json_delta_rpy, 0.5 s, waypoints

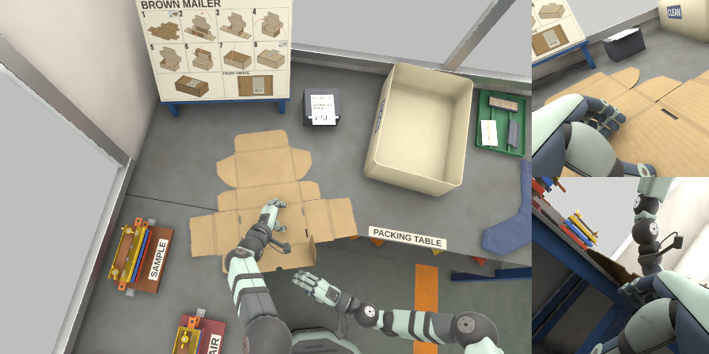R 457 78 776, 34 68 -65, 48 47 74, 78, tips 13 -6 105, 17 84 106, 3 85 105, -10 85 102. L 667 119 839, 9 -50 -86, -99 6 -14, 56, tips 15 -5 104, 18 -74 105, 4 -74 105, -10 -74 102. Base. Camera 458 185 1827, 33 -2 -94, -8 -100 0

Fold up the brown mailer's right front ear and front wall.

{"right": {"position": {"x": 36.4, "y": 3.1, "z": 37.0}, "rotation": {"roll": -1.9, "pitch": 1.1, "yaw": -3.5}, "thumb": {"thumb_x": 0.1, "thumb_y": 0.6, "thumb_z": 0.2}, "index": {"index_x": -0.1, "index_y": -0.4, "index_z": 0.0}, "middle": {"middle_x": 0.1, "middle_y": -0.6, "middle_z": 0.0}, "ring": {"ring_x": 0.1, "ring_y": 0.0, "ring_z": -0.1}}, "left": {"position": {"x": -0.8, "y": -1.9, "z": -9.5}, "rotation": {"roll": 0.2, "pitch": 0.2, "yaw": -0.1}, "grip": 0.69, "thumb": {"thumb_x": -5.2, "thumb_y": -1.3, "thumb_z": 1.0}, "index": {"index_x": 0.1, "index_y": -0.1, "index_z": 0.0}}, "base": {"forward": 0.1, "left": -0.1, "turn_left": 0.0}}
